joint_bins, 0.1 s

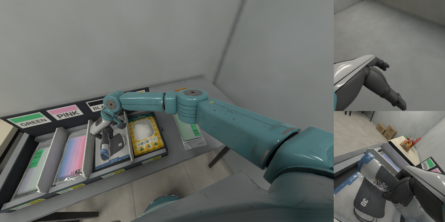R joints 77 -5 -86 58 91 -52 -35, 473 151 72, 0 0 -100, 0 100 0, 0, tips 15 35 124, 21 50 126, 5 50 125. L joints 140 62 -23 134 69 -115 136, 207 298 752, 83 -50 24, -45 -86 -24, 96, tips 15 12 123, 21 -106 124, 4 -106 125. Torso joints 340. Base. Head -20 48. Camera 131 -27 555, 63 -23 -74, -34 -94 0

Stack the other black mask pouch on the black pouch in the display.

125 126 128 124 127 130 124 0 128 128 128 128 128 128 128 128 128 128 128 128 128 128 128 128 255 128 128 128 128 128 128 128 128 128 128 128 128 128 128 128
